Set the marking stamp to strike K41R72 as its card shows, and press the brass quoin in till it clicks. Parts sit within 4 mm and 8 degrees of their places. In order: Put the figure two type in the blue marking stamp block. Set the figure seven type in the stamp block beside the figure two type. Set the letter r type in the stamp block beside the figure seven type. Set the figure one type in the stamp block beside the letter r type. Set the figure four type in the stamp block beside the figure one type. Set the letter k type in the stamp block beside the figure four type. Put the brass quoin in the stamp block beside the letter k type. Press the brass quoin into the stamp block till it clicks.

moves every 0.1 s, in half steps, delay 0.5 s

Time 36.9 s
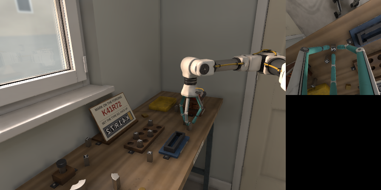C519 R557613470500600500400500495029t500479699i518510699m482510699e649540475

Rm503498501
Rm503498501
Rm504498500
Rm505497500
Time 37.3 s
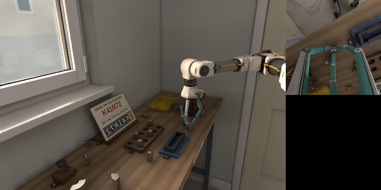C519 R557614470500600500400500495021t500483699i515509700m486508699e649540475

Rm505497500
Rt500501500i498499499m502499499
Rt500505499i493496498m506497497
hold
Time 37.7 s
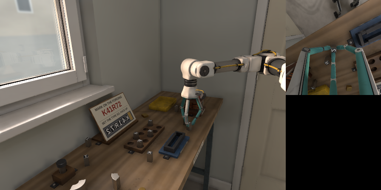C519 R557614470500600500400500495020t500482699i517510700m489506700e649540475

Ri493496498
R499490497t500506498i492495497m507496497
R499478497i491494497
R499454497t500507498m508496497
